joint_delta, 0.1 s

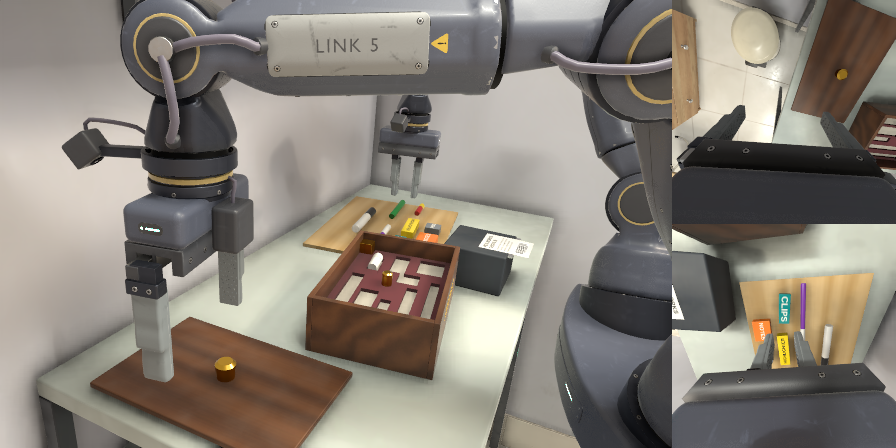R joints 24 24 32 92 -34 73 -69, 472 -267 128, 0 1 -100, 100 -5 0, 28. L joints 4 36 -12 54 -13 86 -13, 562 378 177, 0 0 -100, 0 -100 0, 110. Torso joints 369. Base. Camera 361 716 416, 23 -91 -35, -96 -26 5

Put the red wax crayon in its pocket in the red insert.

R565484488479510501414500 B500500500
